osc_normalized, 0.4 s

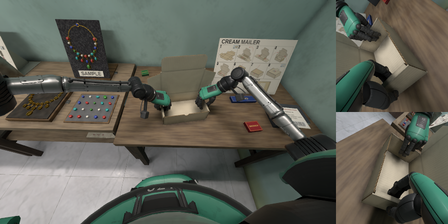R 470 -245 45, -1 -1 -100, 16 99 -1, 5, tips 9 34 124, 23 53 124, 6 55 125, -10 44 54, -22 42 51. L 482 -21 40, 25 8 -96, -7 100 7, 7, tips 15 -40 123, 23 -62 124, 6 -61 124, -10 -43 56, -22 -41 51. Base. Head -7 49. Camera 119 -7 523, 57 -8 -82, -12 -99 1

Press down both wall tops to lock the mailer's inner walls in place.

[0.000, 0.000, 0.000, 0.000, 0.000, 0.000, 1.00, 0.000, 0.000, 0.000, 0.000, 0.000, 0.000, 0.000, 0.000, 0.000, 0.000, 0.000, 0.000, 0.000, 0.000, 0.000, 0.002, -0.002, 0.003, 0.324, 0.015, 0.002, 1.00, -0.002, 0.001, 0.006, 0.000, 0.000, 0.000, 0.000, 0.000, 0.000, 0.000, 0.000, 0.000, 0.000, 0.000, 0.000, 0.000, 0.000, 0.000, 0.000, 0.000]
